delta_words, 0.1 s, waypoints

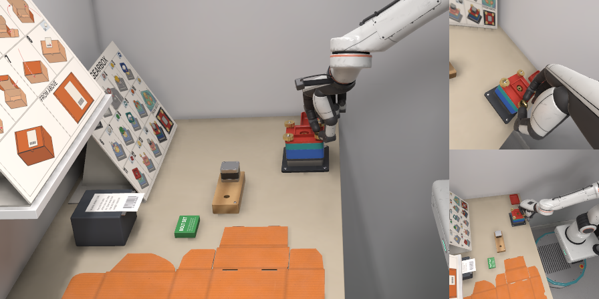R 163 794 1634, 0 100 4, -27 -3 96, 8, tips 25 45 155, 25 87 157, 9 62 105, -14 57 94, -30 56 85. Base. Camera 1677, -4 44 90, 100 9 0

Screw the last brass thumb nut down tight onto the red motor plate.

R right 0 ccw 1 tipleft 1 close 3t500502499i501497498m500500496r500500496l501500496 B500500500
